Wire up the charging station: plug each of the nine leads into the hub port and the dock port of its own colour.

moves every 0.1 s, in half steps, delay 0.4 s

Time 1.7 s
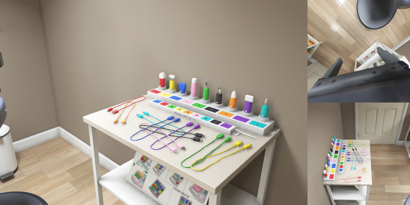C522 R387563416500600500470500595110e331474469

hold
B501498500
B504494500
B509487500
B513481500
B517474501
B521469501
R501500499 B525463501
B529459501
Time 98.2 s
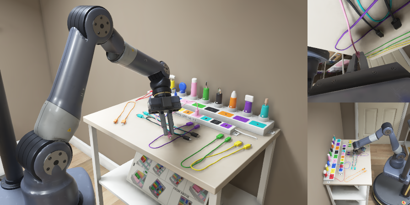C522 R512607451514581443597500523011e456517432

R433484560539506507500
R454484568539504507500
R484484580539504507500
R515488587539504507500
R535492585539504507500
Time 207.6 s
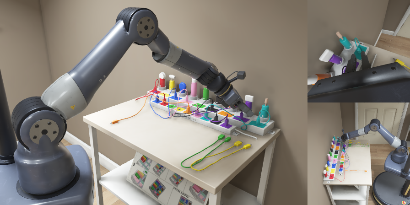C522 R587596475572569495494500400018e484515437

R396460515499488537500
R389472516497488538500
R388480517497488538500
R386488516497488538500
R388494514494486538500
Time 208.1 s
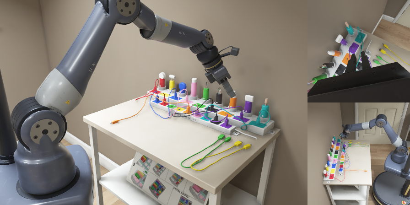C522 R566581479550587501503500400018e471501431

R388496514494486538500
R386498516493486537500
R386500516493486537500
R386502516492486535500
R388502514489486535500
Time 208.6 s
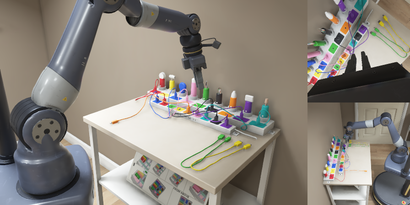C522 R533578484515599502517500402018e463496430

R388504514489484535500
R389510516487482533500
R388514514487482533500
R390524514488480531500
R393534514486478529500
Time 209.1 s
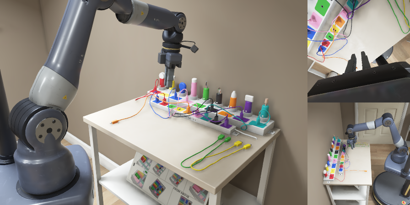C522 R503578489483598494531500405018e458496433

R400548513485478528500
R408560512486476526500
R420574508486474524500
R438578506486474521500
R463562501490478515500
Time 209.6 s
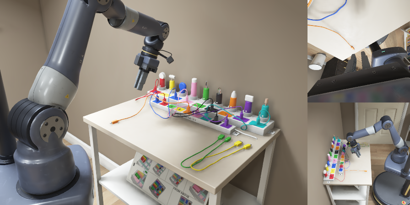C522 R477584493462590479547499412018e456500443

R483540499493484510500
R493520498496492504500
R496508498
R499502499
R500500497501500501500
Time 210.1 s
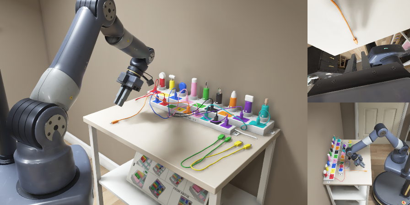C522 R461602495453578459566500425018e456511458

hold
R500498497500500500500
hold
hold
R490534490500504500500
